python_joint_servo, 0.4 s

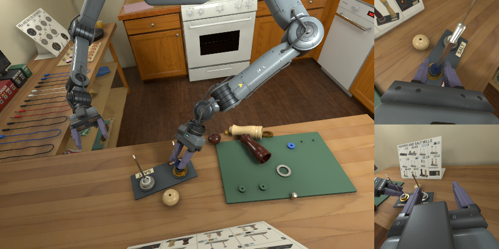R joints 15 43 -41 87 -9 15 38, 580 -171 186, 70 69 -18, 70 -71 0, 78. L joints 39 41 -83 92 -5 -30 -114, 532 110 74, 61 -37 -70, -51 -86 0, 38. Torso joints 700. Base. Camera 898 328 686, -64 -28 -71, -29 95 -11
right.servo_j([0.258, 0.742, -0.720, 1.514, -0.149, 0.268, 0.669])
right.gripper.move(0.078)
left.servo_j([0.682, 0.715, -1.445, 1.605, -0.092, -0.515, -1.995])
left.gripper.move(0.038)
torso.move(0.700)
base.move(0.000, 0.000, 0.000)

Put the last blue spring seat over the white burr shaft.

left.servo_j([0.659, 0.822, -1.445, 1.747, -0.070, -0.559, -1.991])
